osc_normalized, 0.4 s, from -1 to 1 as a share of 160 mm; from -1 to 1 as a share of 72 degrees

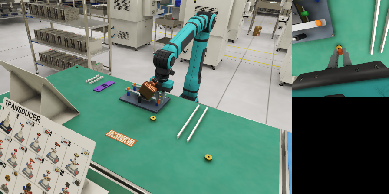R 538 -195 911, 1 0 -100, 29 96 0, 15. Camera 1453 -149 1460, -86 -11 -50, -16 99 6

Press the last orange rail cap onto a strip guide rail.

[-0.649, 0.032, -0.044, -0.002, 0.001, -0.035, 1.00]
